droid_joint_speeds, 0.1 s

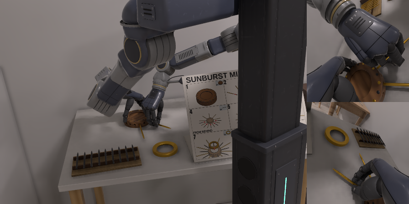R joints 21 64 -100 57 113 -59 -87, 472 -21 822, 0 0 -100, -34 94 0, 3, tips 15 38 125, 24 56 125, 7 55 126, -10 43 56, -22 42 51. L joints 8 51 -51 41 73 -65 -71, 574 11 831, 0 -1 -100, -12 99 -1, 96, tips 15 17 120, 21 -112 122, 4 -111 124, -13 -105 122, -28 -101 104. Torso joints 647. Base. Camera -626 634 1479, 79 -47 -40, -54 -84 -9

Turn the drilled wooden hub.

[0.00, 0.00, 0.00, 0.01, 0.00, 0.00, 0.00, 0.92, 0.002, -0.017, 0.001, -0.007, 0.014, 0.001, 0.003, 0.014, 0.002, 0.000, 0.000, 0.000, 0.000, 0.000, 0.000, 0.00, 0.00, 0.00, 0.01, 0.00, 0.00, 0.01, 0.00, 0.000, 0.000, 0.000, 0.000, 0.000, 0.000, 0.000, 0.000, 0.000, 0.000, 0.000, 0.000, 0.000, 0.000, 0.000, 0.000, 0.000, 0.000, 0.00]
